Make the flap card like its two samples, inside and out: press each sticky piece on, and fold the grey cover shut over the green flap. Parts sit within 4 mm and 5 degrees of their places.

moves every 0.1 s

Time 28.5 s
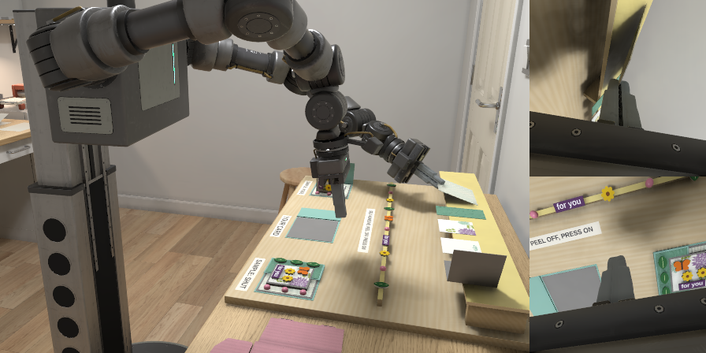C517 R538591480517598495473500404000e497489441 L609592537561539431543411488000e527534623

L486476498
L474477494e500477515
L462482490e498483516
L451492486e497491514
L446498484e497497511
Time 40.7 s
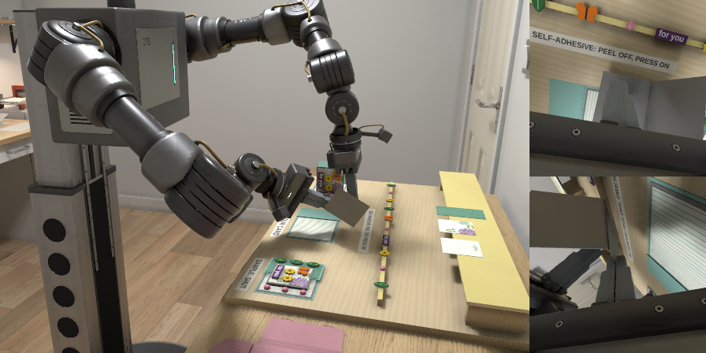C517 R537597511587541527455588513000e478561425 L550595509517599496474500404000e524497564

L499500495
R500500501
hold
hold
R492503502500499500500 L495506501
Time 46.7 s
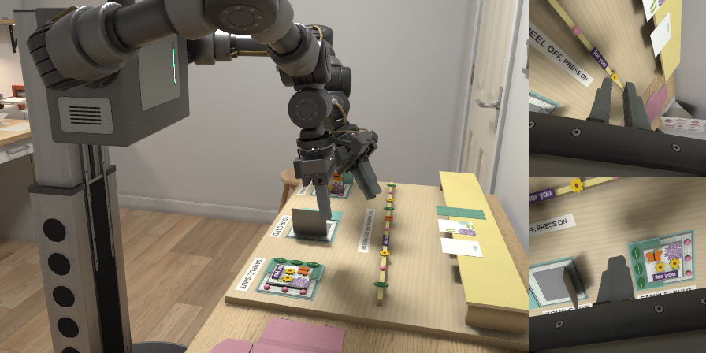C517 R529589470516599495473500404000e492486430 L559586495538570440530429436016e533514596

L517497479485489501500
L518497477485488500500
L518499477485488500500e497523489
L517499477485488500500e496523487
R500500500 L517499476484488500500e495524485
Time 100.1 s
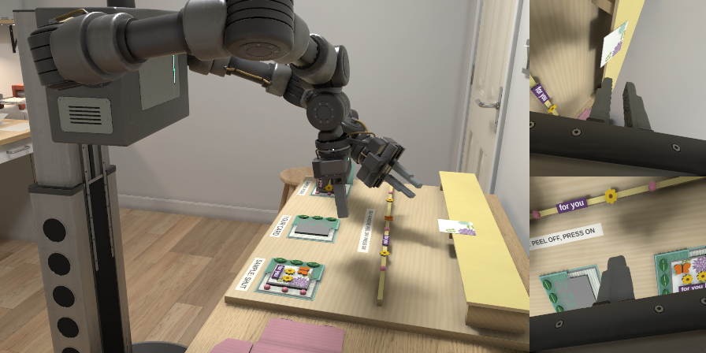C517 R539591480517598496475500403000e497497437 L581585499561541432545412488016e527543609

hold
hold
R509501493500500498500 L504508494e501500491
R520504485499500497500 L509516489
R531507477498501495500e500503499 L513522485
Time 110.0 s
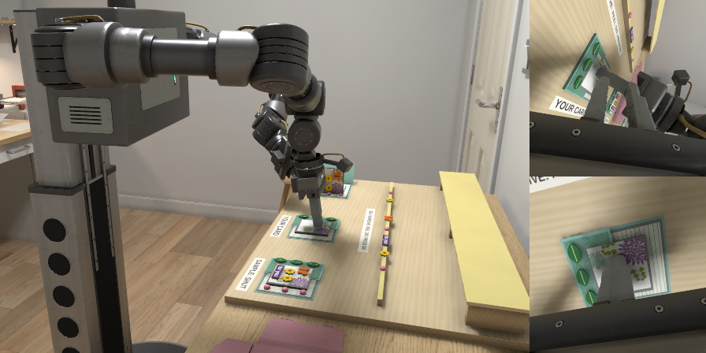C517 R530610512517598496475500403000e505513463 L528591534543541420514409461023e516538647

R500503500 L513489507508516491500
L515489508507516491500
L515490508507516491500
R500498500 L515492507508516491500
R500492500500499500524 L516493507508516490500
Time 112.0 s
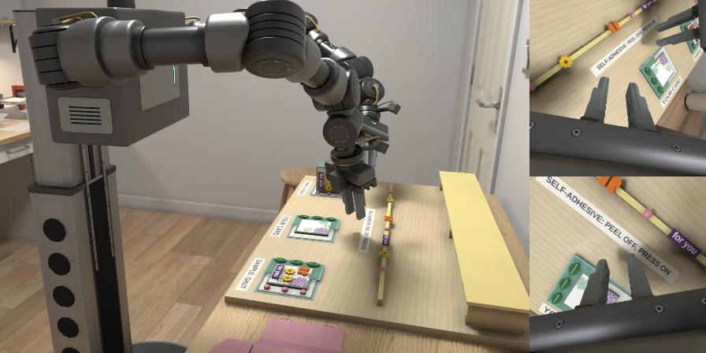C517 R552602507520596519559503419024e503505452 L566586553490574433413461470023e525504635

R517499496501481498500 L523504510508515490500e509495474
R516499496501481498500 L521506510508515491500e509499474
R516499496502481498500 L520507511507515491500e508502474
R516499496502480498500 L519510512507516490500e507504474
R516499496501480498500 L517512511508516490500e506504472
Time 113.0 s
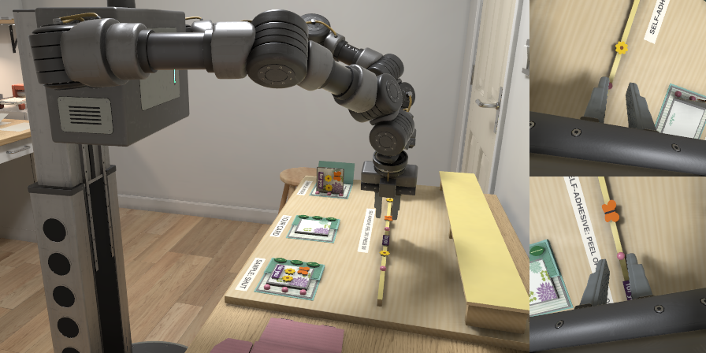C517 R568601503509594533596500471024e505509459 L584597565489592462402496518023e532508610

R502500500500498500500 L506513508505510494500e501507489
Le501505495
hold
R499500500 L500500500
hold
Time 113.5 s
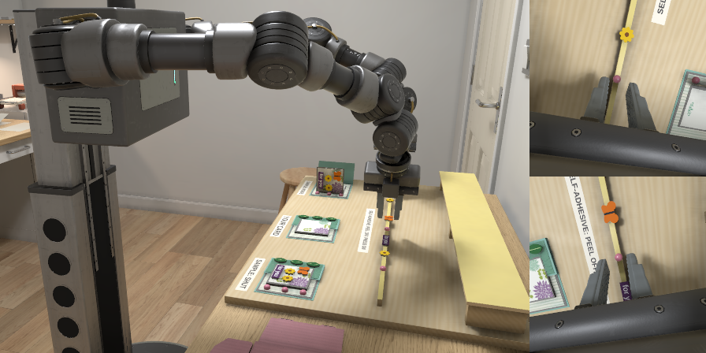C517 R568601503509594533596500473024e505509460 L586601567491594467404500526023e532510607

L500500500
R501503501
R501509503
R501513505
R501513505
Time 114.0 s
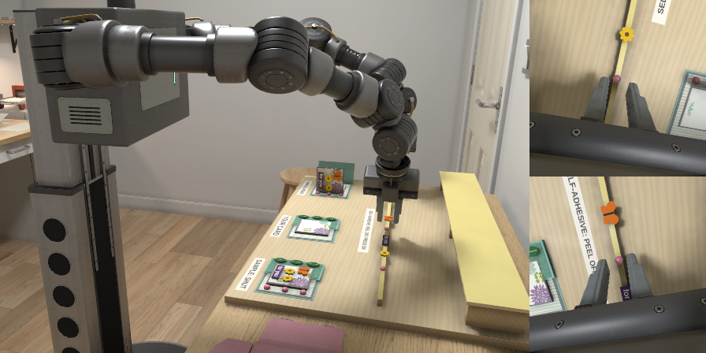C517 R568604504509594533596500473024e505512462 L586601567491594467404500526023e532510607

R501512504
R501510501
R500507500e501510502
R500504500
R500501500
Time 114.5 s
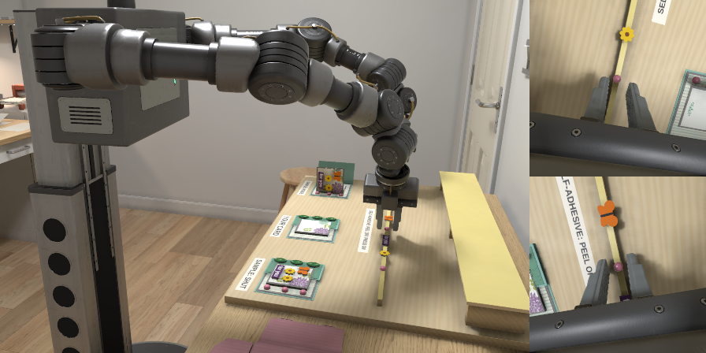C517 R569608505509594533596500473024e505517464 L586601567491594467404500526023e532510607

hold
R499500500500500500476
hold
hold
hold
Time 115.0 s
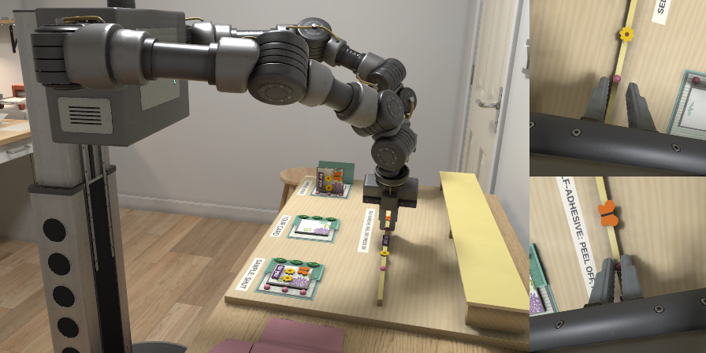C517 R569608505509594533596500473010e505517464 L586601567491594467403500526023e532510607

R500498500
R498490500
R495483498
R483483492
R469488487500499500500
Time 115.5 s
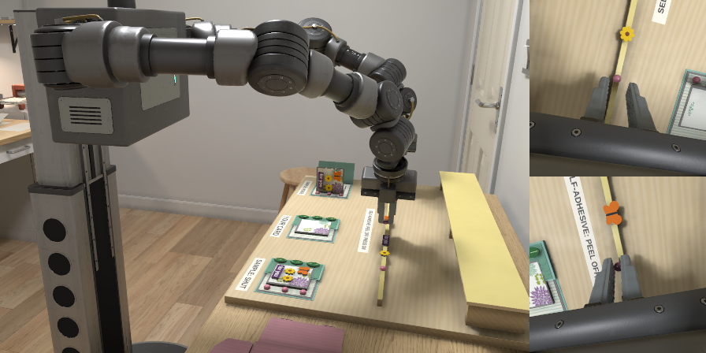C517 R566604504509594533596500473010e505511458 L586601567491594467404500526023e532510607

R459492484500498500500
R458494483
R465496487
R475498491500499500500
R486500496
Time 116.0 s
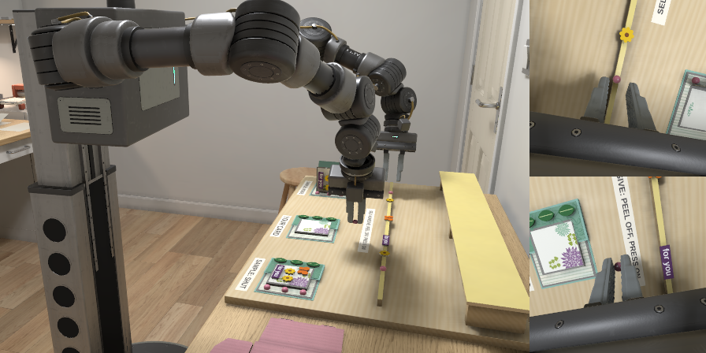C517 R549601497509594533597500475010e499504438 L586601567491594467404500526023e532510607

R495500498
R500500499500500501500
hold
hold
hold
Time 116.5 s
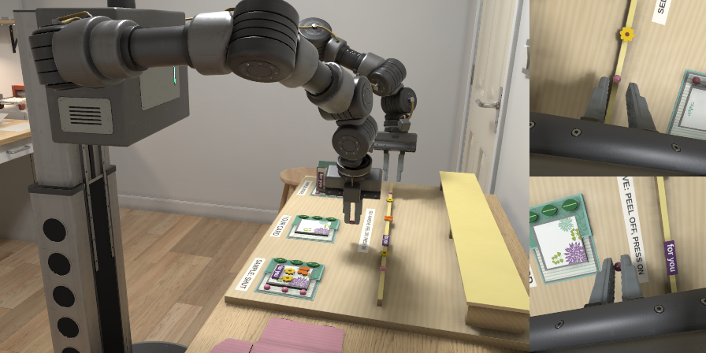C517 R547601496508594533597500475010e499504438 L586601567491594467403500526023e532510607

R486507504
R472514508 L500501499
R466517509 L499506497
R470515508 L498511494
R482514505 L497513493
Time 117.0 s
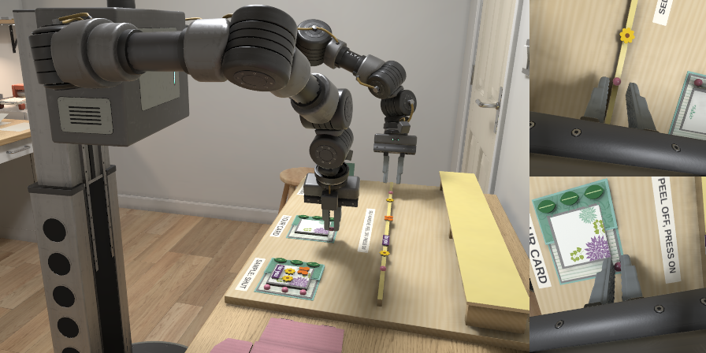C517 R535607499509594533597500475010e498508434 L585603566491594467404500526023e533512606

R494513502 L498513494
R499510500 L499511496
R500506500 L500509499
L499505500
L499502500
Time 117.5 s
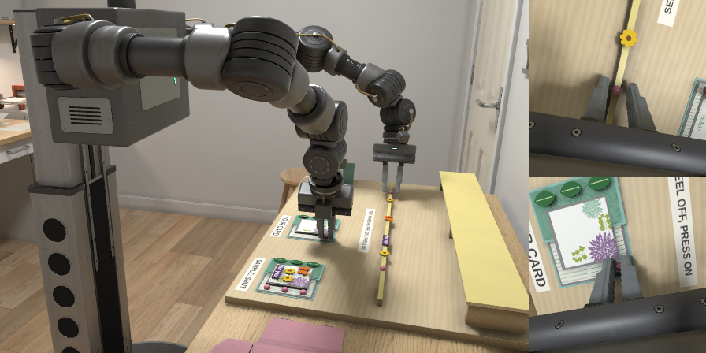C517 R533611500508594533597500475010e498511434 L585608564491594467404500526023e533515604

hold
R500500500500500500510 L500500500500501500476
R500500500500500500506
hold
hold
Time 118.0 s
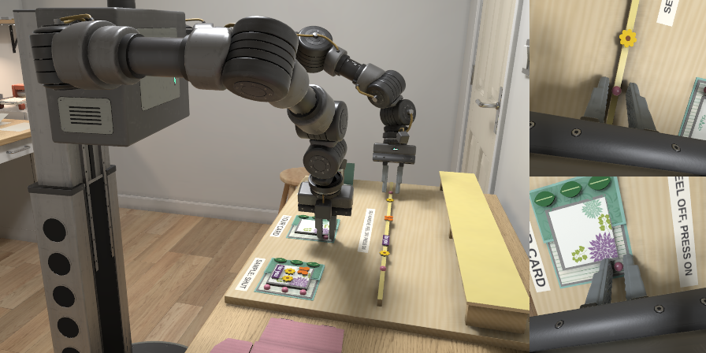C517 R533611500508594533597500475016e498511434 L585608564490594467404500527023e533516604

hold
hold
hold
hold
R500499500 L500498500
R500495502 L500492500
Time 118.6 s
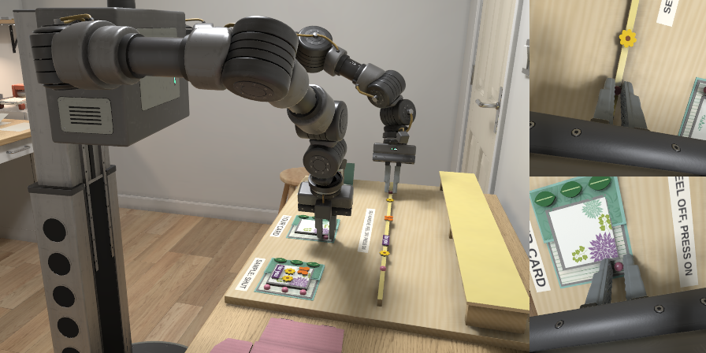C517 R533611500508594533597500475016e498511434 L585608564490594467404500527010e533516604

R501492504 L500485500
L500482500
R500497501 L499484501
L500490500
R500500500
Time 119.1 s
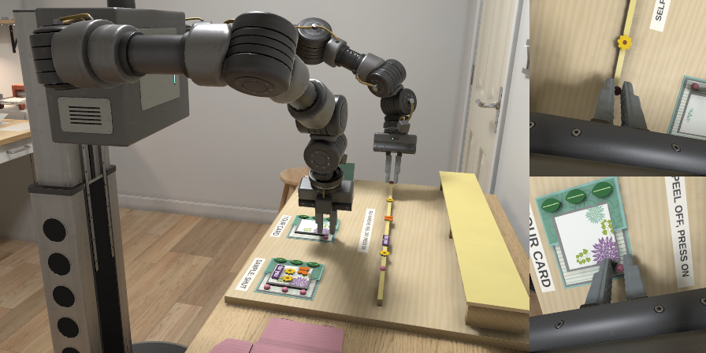C517 R534609501508594533597500475016e498509435 L585601564491594467404500527010e533510606

hold
R500500500500500500484
hold
hold
hold
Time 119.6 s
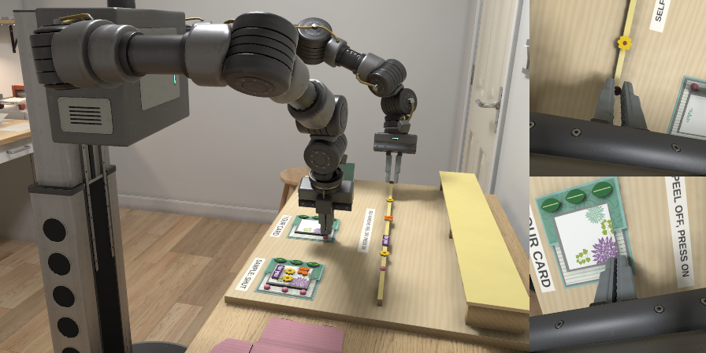C517 R534609501508594533597500475000e498510435 L585601564490594467404500527010e533510606

hold
hold
hold
R500503500
R500505500
R499505500
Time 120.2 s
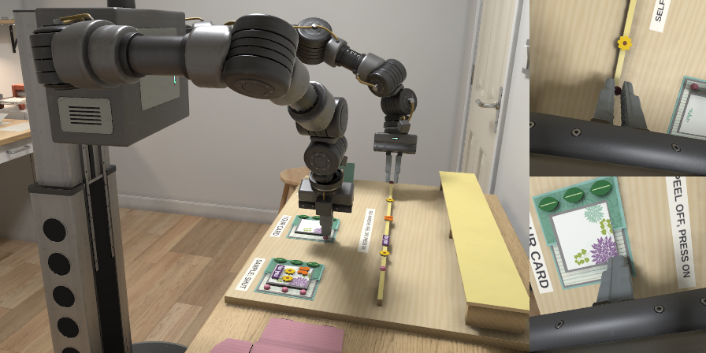C517 R534610501508594533597500475000e498510435 L585601564490594467404500527010e533510606

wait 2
R499501500 L500500500
R499500500
R500495500
R500490500500500500533
R502484498500503500500
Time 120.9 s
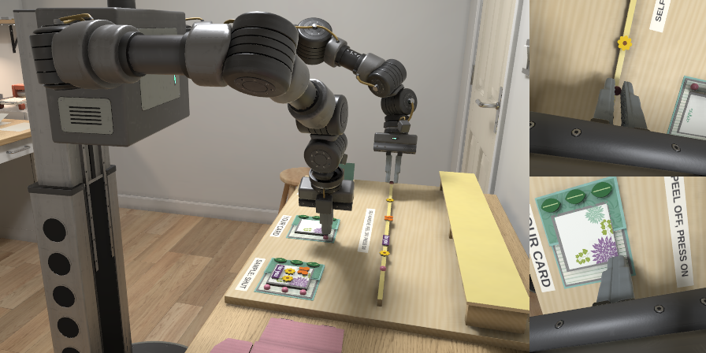C517 R534608501508594533597500475000e498509434 L585601564490594467404500527010e533510606

R505482494499507501500
R509486490499513501500
R511493487499516501500 L499500498
R513497485499518502500 L493500489
R514498485498519502500 L485499476
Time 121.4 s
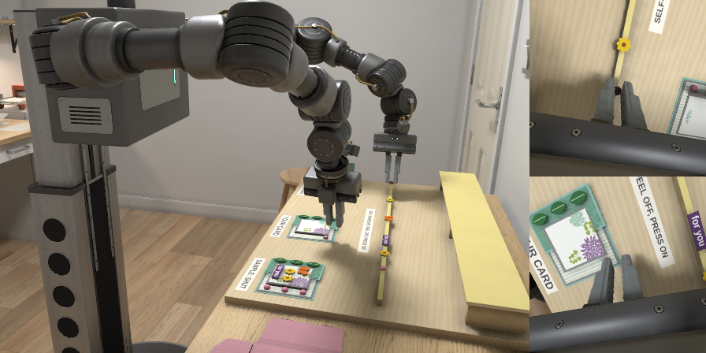C517 R538602496513595529589502455019e496506432 L584601563490594467404500527010e533510606

R514499485498519502500 L478499464501499499500
R513499485498518501500 L473499456
R513499484499518501500 L471499453
R513499485499519501500e501497503 L471499452
R513499485498519502500e502496505 L471500452
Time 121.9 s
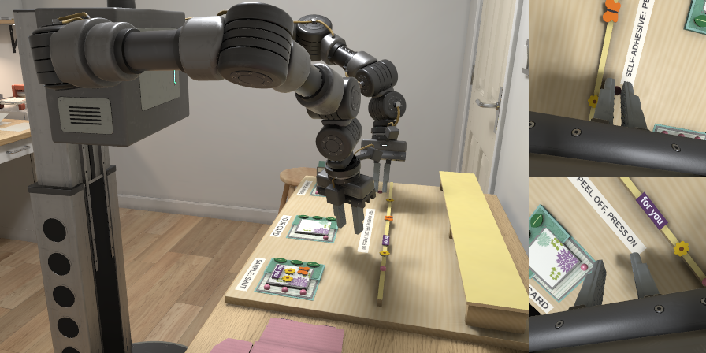C517 R545602488519596521569502428033e496506432 L571601541492594468403500526010e533508602

R513498486498519502500e502500504 L470500452499499501500
R513499485498519502500e502501504 L470500452
R513500485498519501500e502502504 L471500452
R513499485498518501500 L471499452
R513498485498518502500 L472499454
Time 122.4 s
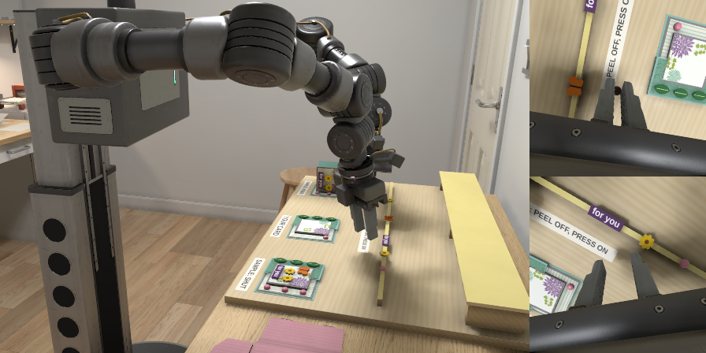C517 R552601480522597511541501409033e498506434 L556601516491594467403500525010e532509588

R513499485499518502500 L476500461
R513499486499518501500 L483500472500499500500
R511499488498515501500 L491499485
R508499492498511501500
R504499496499506501500
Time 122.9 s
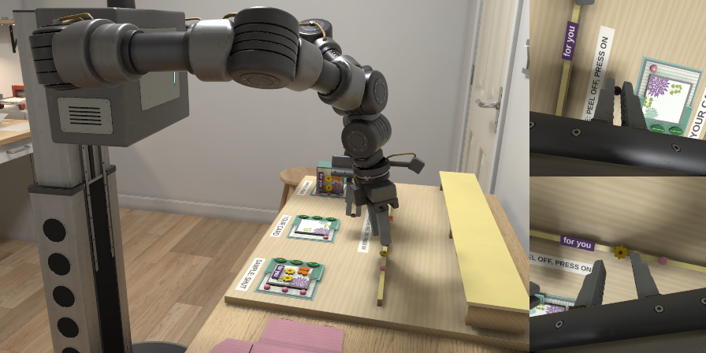C517 R558601473521598503514500401033e499507438 L549601503491594467403500524010e531510579

R501500499500502500500 L500500501
hold
hold
hold
L488502499
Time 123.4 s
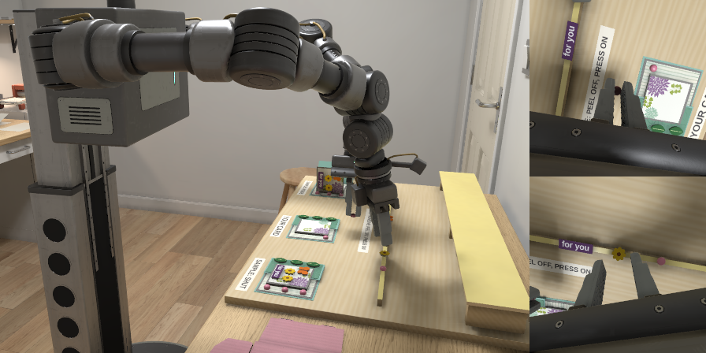C517 R559601473521598503512500401033e499508438 L549601504491594467403500524010e531510579

L475505498
R500499500 L461508497
L454509497
L450511497
R500501500 L451510497
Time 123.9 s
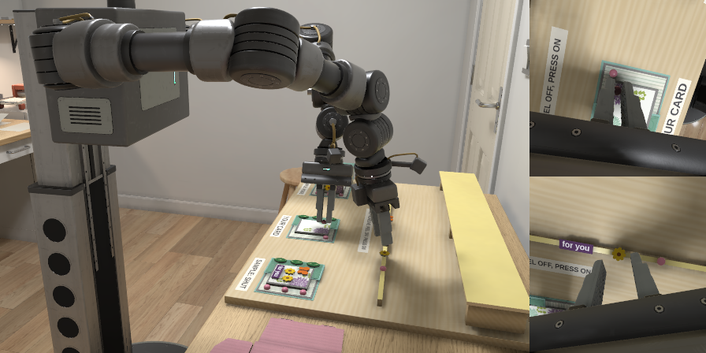C517 R559601473521598503512500401033e499507438 L530605502492594467403500524010e531513581

R503506500 L459508497
R505511500 L470507497
R505514500 L484509498
R505513500 L494511500
R504511500 L500509501
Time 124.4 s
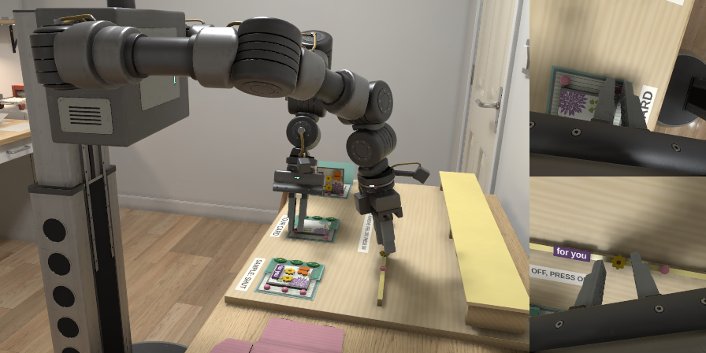C517 R561606473521598503512500401033e500511440 L517609501491594467403500524010e530518579

R502508500 L500506500
R500506500
hold
hold
R500499500500500500476 L500500500500500500510
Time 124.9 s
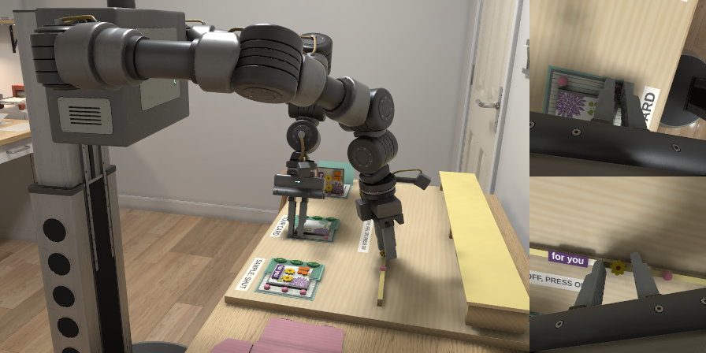C517 R561608473521598503512500401033e501513441 L517611501491594467403500524010e530519579

L500500501500500500506
hold
hold
R499499500 L500499499
R499493500 L499495498
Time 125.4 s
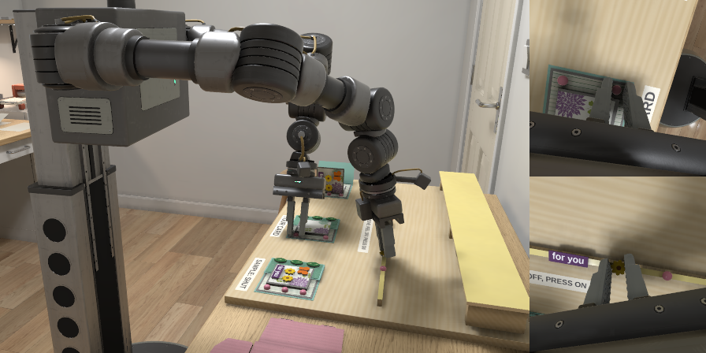C517 R561608473521598503512500401018e500513441 L517611501491594467403500524016e530519579

R500485500 L499492497
R500482500 L499494497
R500483500
R500490501
hold
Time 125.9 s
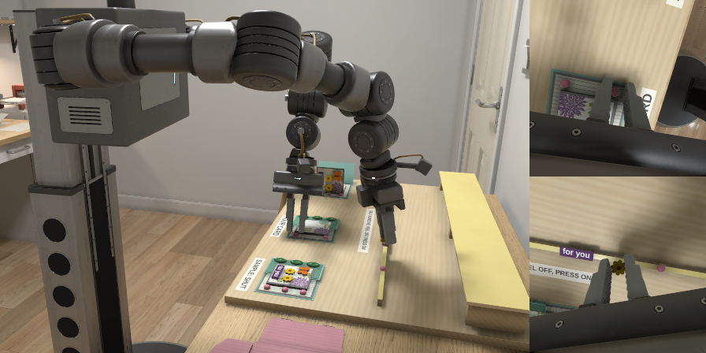C517 R561601473521598503512500401018e500508440 L516609500491594467403500524016e530517578

hold
L500499500500500500484
hold
hold
hold
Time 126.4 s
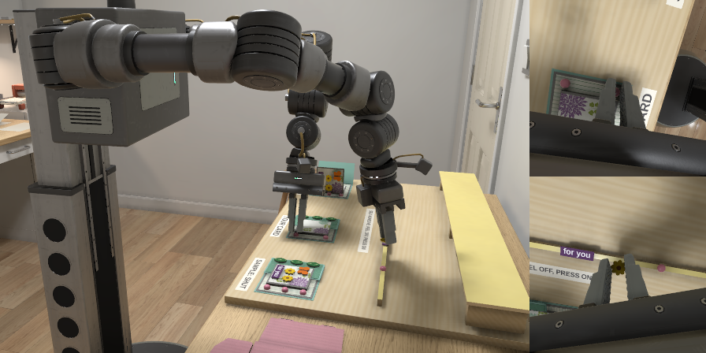C517 R561601473521598503512500401018e500508440 L516609500491594467403500524001e530517578

hold
hold
L500501501
L500503501
L500505500
L500504500
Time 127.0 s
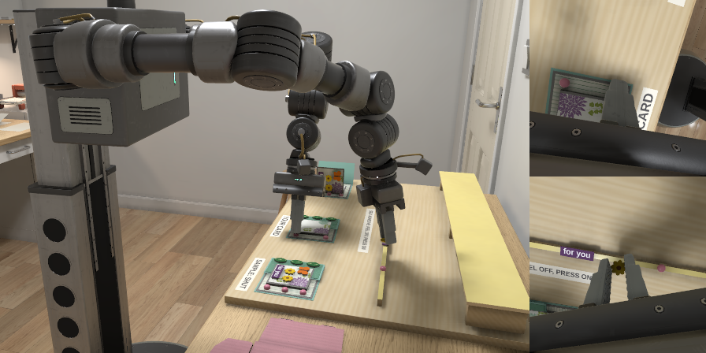C517 R561601473521598503512500401018e500508440 L516610500491594467403500524000e530518578

hold
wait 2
L499500500
L499495500
L501490500500500500533
L507483505500499499500
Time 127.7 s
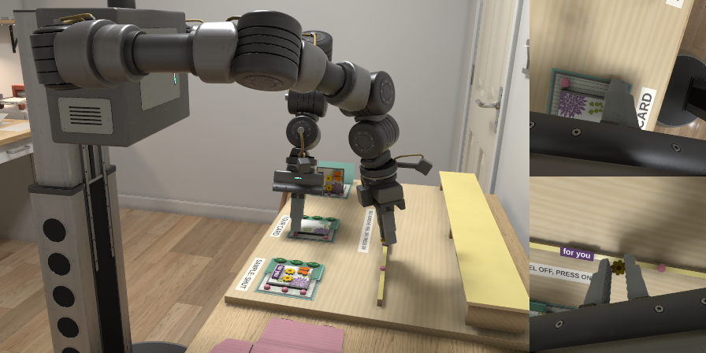C517 R561601473521598503512500401018e500508440 L517608500491594467403500524000e530517579

L515480512501498499500
R500499500 L528485522501496500500
R499499502 L539493531501494501500
R496500511 L546499536502492500500
R492500522 L546499537502492500500e502492528
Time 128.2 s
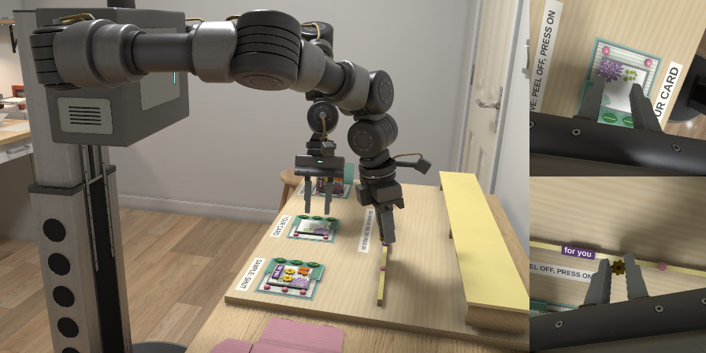C517 R561601475521598503512500401018e500508440 L532602512495595468401500516033e532511591

R486500534500499500500 L545499536502492500500
R483500542 L546498536502492500500
R481500547500499500500 L546499536502493499500
R482500545500499501500 L546498537502493499500
R485500537 L545499536502493500500
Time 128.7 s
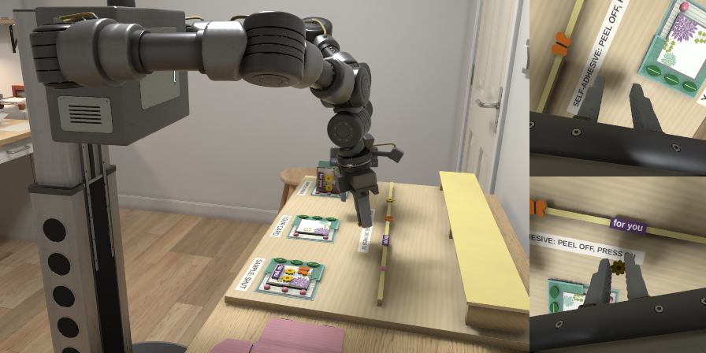C517 R552601495521598503513500401018e503508449 L555601531499596471400500503033e533509602

R489500527500499500500e504499518 L546498536502492500500
R494500514e502498510 L545499535502492499500
Re501497505 L544498534502493499500
L537499529501494500500
L527499522501495500500
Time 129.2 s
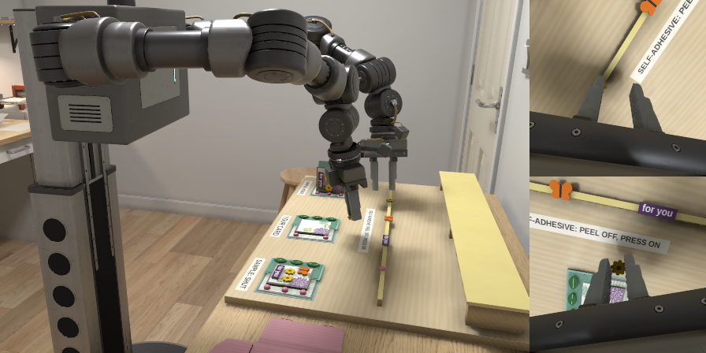C517 R549601502521598503514500401018e504507454 L577600549502596473400500490033e533508605

L514501512
hold
hold
hold
L500499500
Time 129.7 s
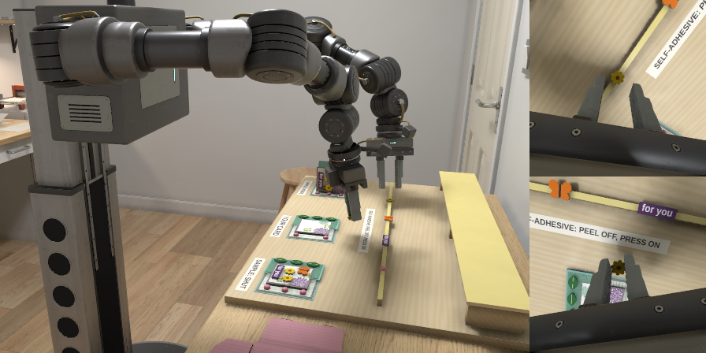C517 R549601502521598503514500401018e504508454 L581601552503597474401500488033e533509605

hold
hold
hold
L500499500
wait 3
R488503503
R475506507
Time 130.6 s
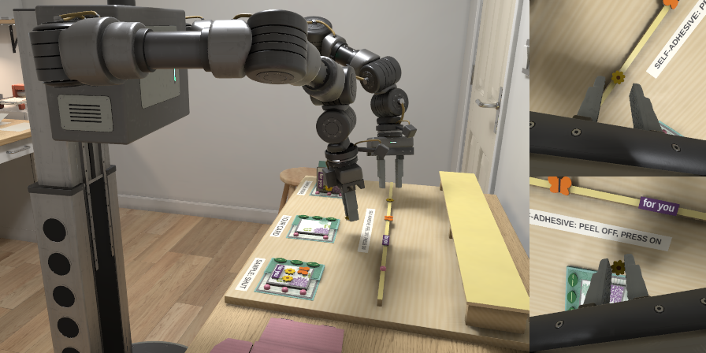C517 R548601503521598503514500401018e504508454 L581600552503597474401500488033e533509605

R462510510
R456511512 L499501500
R460510510 L500506497
R470508507 L500511494500499500500
R484509504 L500514493
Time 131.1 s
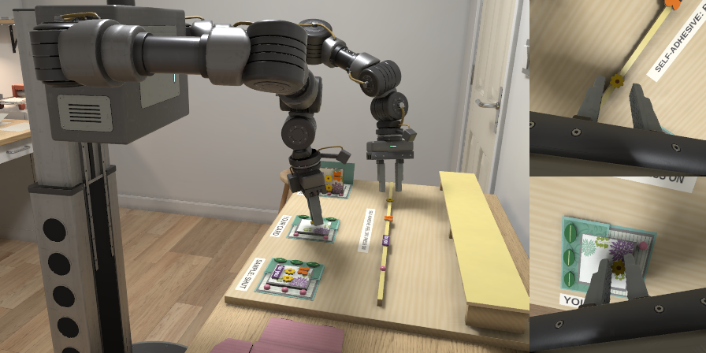C517 R528607508521598503514500401018e504511452 L581603550503597474401500487033e533510603

R495511502 L500513493
R500509500 L500511495
R500506500 L500509498
L500505500
hold
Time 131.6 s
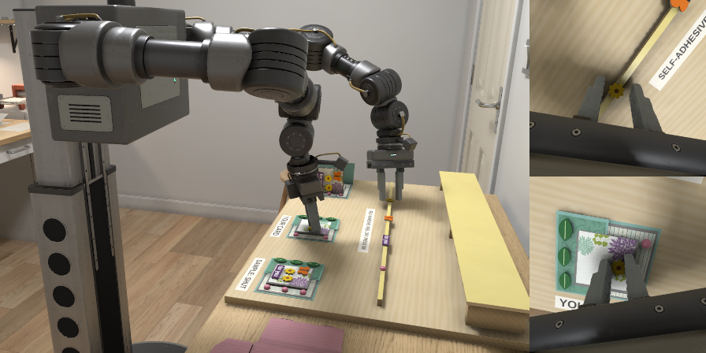C517 R528610508521598503514500401018e504514452 L581608549503597474401500487033e533514601

hold
R500500500500500500510 L500500500500500500476
R500500500500500500507
hold
hold
hold
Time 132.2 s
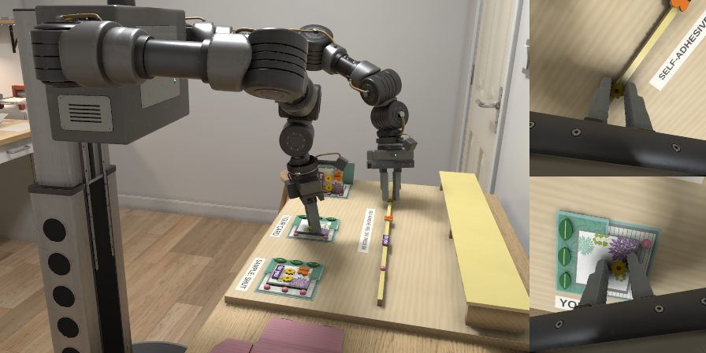C517 R528610508521598503514500401025e504514453 L581608549503597474401500487018e533514601

hold
L500498500
R501497500 L500492500
R503494500 L500485500
L500482500
L499484500
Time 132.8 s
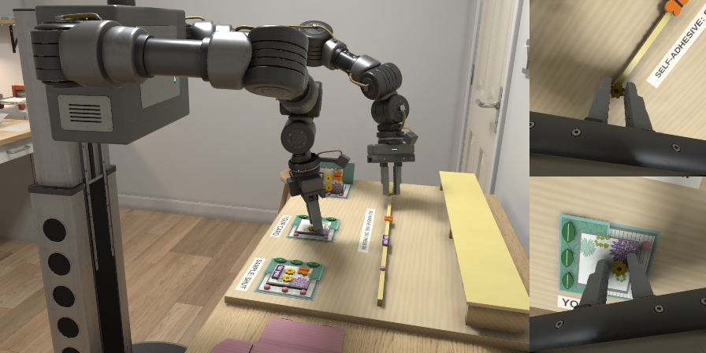C517 R529608508521598503514500401025e504513453 L581603549503597474401500487018e533511602

L499490500
hold
hold
R500499500500500500475
hold
